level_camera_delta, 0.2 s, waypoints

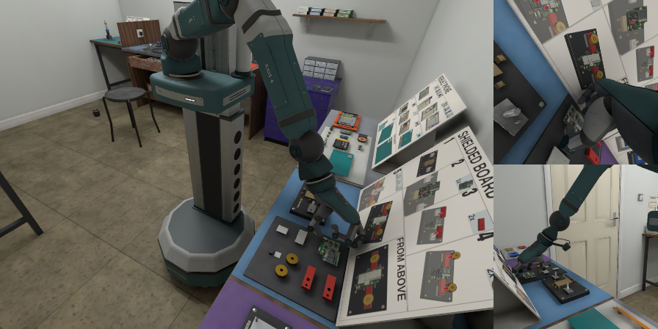R 218 465 347, -15 95 -28, 89 0 -46, 32, tips 16 15 108, 15 80 109, 6 43 74. Base. Camera 483, 2 58 81, 100 -4 0

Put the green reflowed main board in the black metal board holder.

R493487506500500500501t500500500i499500500m500500500 B500500500
